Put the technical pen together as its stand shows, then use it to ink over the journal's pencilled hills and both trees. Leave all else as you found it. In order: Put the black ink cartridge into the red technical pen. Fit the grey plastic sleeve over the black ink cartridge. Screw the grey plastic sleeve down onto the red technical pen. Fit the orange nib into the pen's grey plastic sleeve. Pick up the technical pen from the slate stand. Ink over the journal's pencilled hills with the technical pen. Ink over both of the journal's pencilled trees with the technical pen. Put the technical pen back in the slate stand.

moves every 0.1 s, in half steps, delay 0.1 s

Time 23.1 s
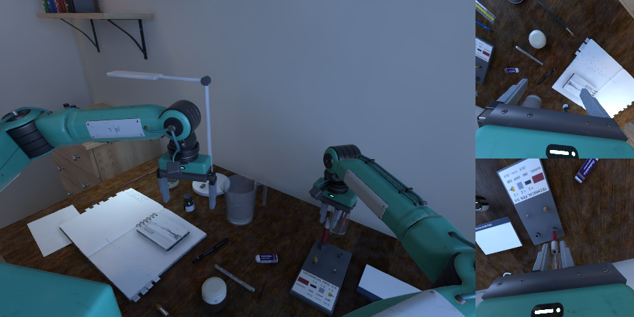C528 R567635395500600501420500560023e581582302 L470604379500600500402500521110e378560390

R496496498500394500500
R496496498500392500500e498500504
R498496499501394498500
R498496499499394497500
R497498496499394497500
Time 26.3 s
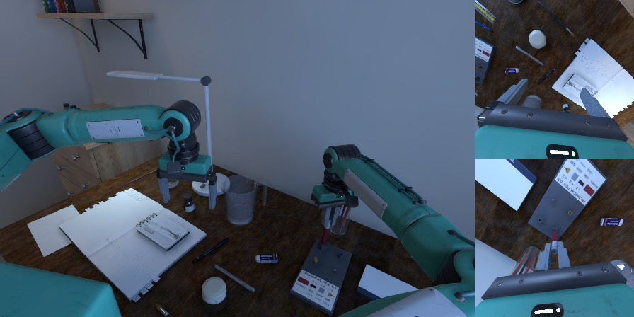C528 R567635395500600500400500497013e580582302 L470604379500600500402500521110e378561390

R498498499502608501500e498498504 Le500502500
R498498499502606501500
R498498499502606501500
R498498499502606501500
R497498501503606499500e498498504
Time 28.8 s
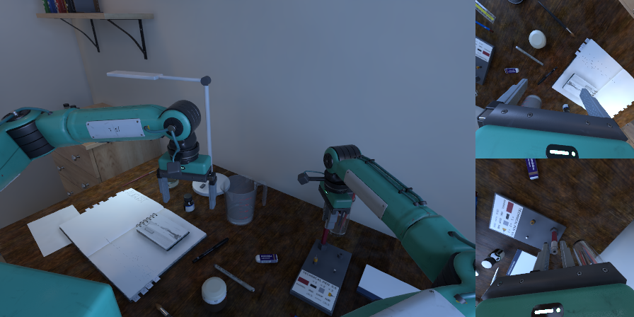C528 R567636395500600500475500597023e580582302 L470604379500600500402500521110e378560390

R496496498501394498500e498498504
R499498497499394497500
R498494499499394497500
R498498499498394499500
R498498499500394500500e497498505
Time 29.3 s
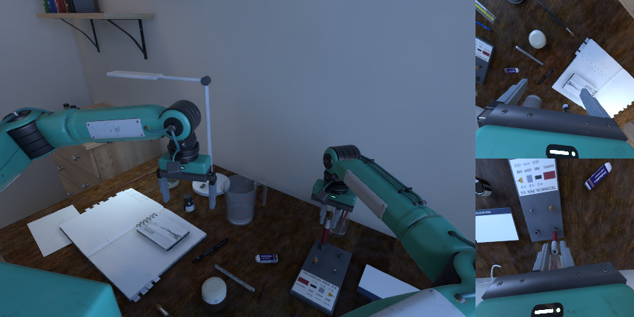C528 R567636395501600500410500543023e580582302 L470604379500600500402500521110e378561390

R498498499500392500500
R497496496501392498500
R497498496499394497500
R498498499499394497500e497498505 Le503502499
R498498499498394499500
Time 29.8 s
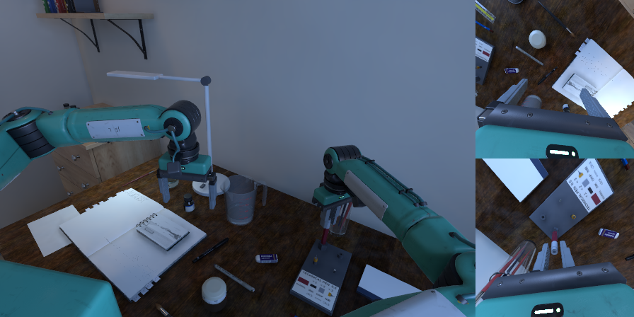C528 R567636395500600500419500441023e580582302 L470604379500600500402500521110e378560390

R498496499500394500500
R498496499500394500500
R498498499501394498500e498496504 Le503502499
R496498498499394497500
R496496498499400497500
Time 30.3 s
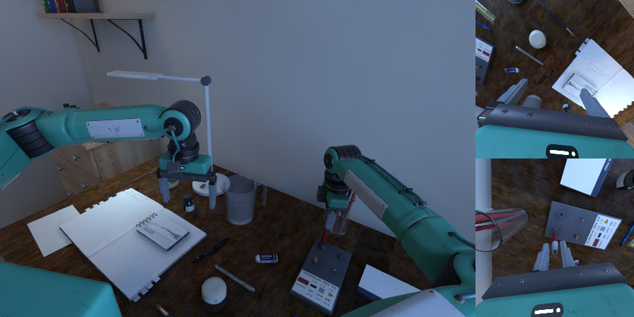C528 R567636395500600501503501400023e580581302 L470604379500600500402500521110e378560390

R496496498500436500500
hold
hold
R498498499500500500477
hold
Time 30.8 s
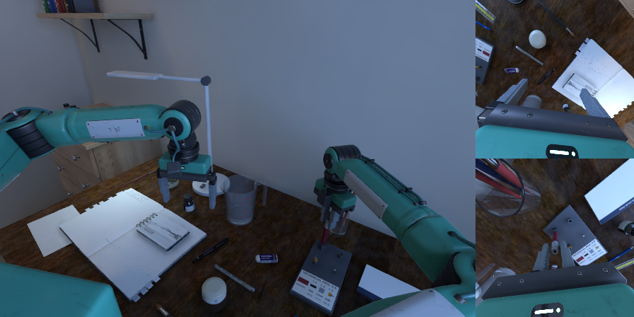C528 R567636395500600500540500408023e580582302 L470604379500600500402500521110e378560390

hold
hold
hold
hold
R499496497501544498500
R499496497500588500500e498500504
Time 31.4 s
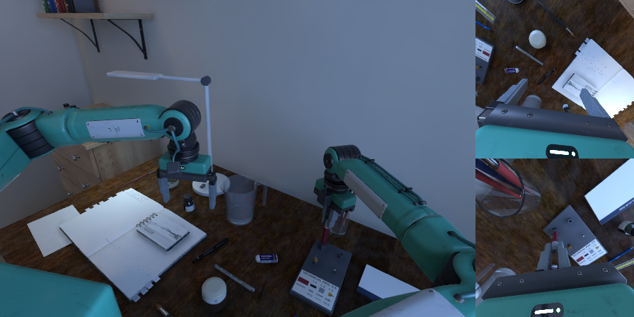C528 R567636395500600500529500404013e580582302 L470604379500600500402500521110e378560390

R499496497500606500500
R496498498500606500500e497496507
R496498498500606500500
R496498498502606501500
R498498499502606501500
